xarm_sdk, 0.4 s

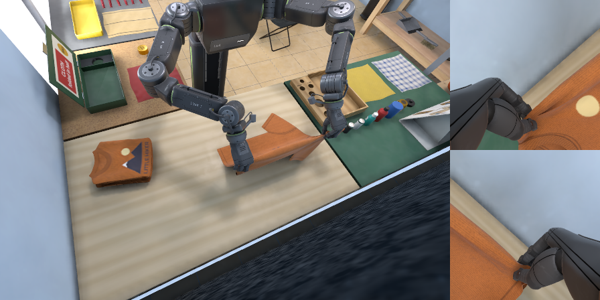R 680 -195 147, 10 1 -100, 100 0 10, 0, tips 13 29 105, 18 41 105, 4 42 106, -10 39 103, -23 40 92. L 684 173 145, 10 0 -99, -99 0 -10, 1, tips 13 -29 105, 18 -43 106, 7 -42 106, -10 -38 103, -23 -40 92. Base. Camera 907 -431 819, -40 26 -88, 41 91 8
right.set_servo_cartesian([680.1, -195.4, 147.3, 174.3, -0.4, 90.1])
right.set_gripper_position(0)
right.move_thumb(12.6, 29.4, 104.8)
right.move_index(17.8, 40.8, 105.1)
right.move_middle(4.5, 42.1, 106.1)
right.move_ring(-10.4, 38.7, 102.6)
right.move_little(-23.2, 39.8, 91.8)
left.set_servo_cartesian([683.9, 172.8, 145.3, -174.2, 0.2, -89.8])
left.set_gripper_position(9)
left.move_thumb(13.2, -29.1, 104.5)
left.move_index(18.3, -42.7, 105.7)
left.move_middle(7.2, -42.4, 105.8)
left.move_ring(-10.5, -38.2, 102.7)
left.move_little(-22.9, -39.9, 91.8)
base.move(0.0, 0.0, 0.0)

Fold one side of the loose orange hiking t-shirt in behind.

right.set_servo_cartesian([680.8, -195.3, 149.6, 174.0, -0.2, 90.1])
right.set_gripper_position(3)
right.move_thumb(17.2, 64.2, 86.0)
right.move_index(14.6, 21.4, 94.3)
right.move_middle(4.3, 31.4, 100.3)
right.move_ring(-10.4, 38.6, 102.6)
right.move_little(-23.4, 40.6, 91.8)
left.set_servo_cartesian([683.9, 172.8, 148.1, -174.0, 0.4, -89.9])
left.set_gripper_position(0)
left.move_thumb(17.5, -63.4, 86.0)
left.move_index(15.2, -22.8, 95.7)
left.move_middle(4.1, -32.1, 99.8)
left.move_ring(-10.4, -38.5, 102.6)
left.move_little(-22.7, -40.6, 91.8)
base.move(0.0, 0.1, 0.0)
